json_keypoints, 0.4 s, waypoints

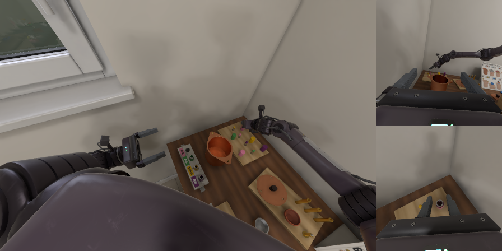R 707 -101 88, 62 27 -73, 40 -92 0, 35. L 291 230 285, 73 -69 4, -69 -72 11, 110. Base. Camera 122 31 697, 55 25 -80, 41 -91 0
{"right": {"points": [631.9, -133.2, 175.6, 695.9, -75.5, 87.6, 717.8, -126.1, 87.7]}, "left": {"points": [203.6, 312.5, 280.4, 246.0, 183.3, 292.9, 335.3, 276.7, 278.0]}, "base": [0.0, 0.0, 0.000]}

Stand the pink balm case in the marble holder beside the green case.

{"right": {"points": [631.5, -132.9, 139.3, 695.6, -75.1, 51.5, 717.6, -125.7, 51.6]}, "left": {"points": [203.9, 312.5, 280.5, 246.2, 183.4, 292.8, 335.5, 276.7, 278.0]}, "base": [0.1, 0.1, 0.000]}
